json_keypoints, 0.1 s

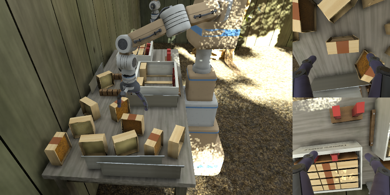R 340 -313 236, 0 0 -100, 16 99 0, 111, tips 0 -64 146, 0 64 146. L 413 507 169, -1 -1 -100, 99 -16 -1, 120, tips 0 69 147, 0 -68 147. Base. Camera 264 1205 728, 9 -81 -58, -100 -8 -4
{"right": {"points": [339.5, -313.1, 355.9, 329.0, -377.7, 235.7, 350.6, -248.0, 236.0], "thumb": [0.0, -64.1, 146.5], "index": [0.0, 64.0, 146.3]}, "left": {"points": [413.6, 508.1, 289.4, 481.7, 496.4, 168.9, 343.4, 518.4, 170.0], "thumb": [0.0, 68.5, 146.5], "index": [0.0, -68.1, 146.8]}, "base": [0.0, 0.0, 0.000]}

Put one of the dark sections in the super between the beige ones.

{"right": {"points": [339.3, -313.2, 355.8, 328.8, -377.7, 235.7, 350.2, -248.4, 235.9], "thumb": [0.0, -64.0, 146.5], "index": [0.0, 63.7, 146.3]}, "left": {"points": [418.5, 521.1, 261.5, 488.6, 512.8, 141.6, 348.9, 528.8, 141.4], "thumb": [0.0, 68.8, 146.4], "index": [0.0, -68.0, 146.6]}, "base": [0.0, -0.1, 0.000]}
